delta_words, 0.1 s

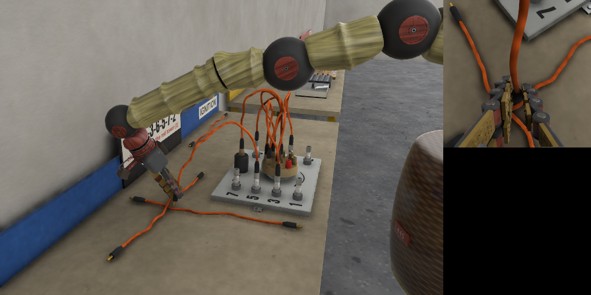R -128 514 944, 40 86 32, 63 0 -78, 13. Base. Camera 572, 0 37 93, 100 -1 0

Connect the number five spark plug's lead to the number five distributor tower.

R right 9 up 30 near 3 tipnear 1 ccw 2 close 12 B500500500
